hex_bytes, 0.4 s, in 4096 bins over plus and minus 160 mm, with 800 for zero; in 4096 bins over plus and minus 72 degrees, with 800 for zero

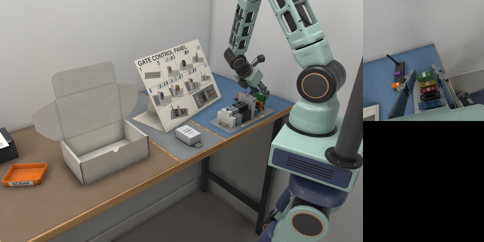R 351 534 1213, 54 70 46, 64 0 -77, 48. Base. Camera 617, 0 49 87, 100 0 0

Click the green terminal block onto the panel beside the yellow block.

7E580480E800800800B92800800800
